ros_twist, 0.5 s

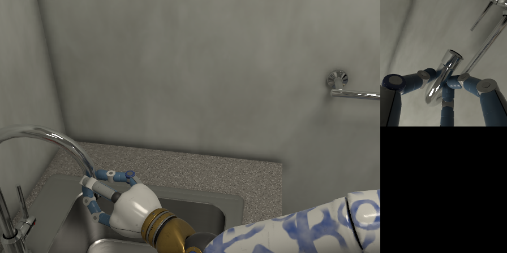R 576 531 1159, 97 25 -1, -25 97 1, 15, tips 0 -21 147, 6 11 142, -5 11 142. Camera 9 716 1696, 66 -46 -59, -57 -82 -1

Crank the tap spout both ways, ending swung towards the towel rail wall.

twist: {linear: {x: 0.035, y: -0.027, z: 0.000}, angular: {x: 0.00, y: -0.01, z: 0.24}}
gripper: {position: 0.000}
thumb: {thumb_x: 0.000, thumb_y: 0.000, thumb_z: 0.000}
index: {index_x: 0.000, index_y: 0.000, index_z: 0.000}
middle: {middle_x: 0.000, middle_y: 0.000, middle_z: 0.000}
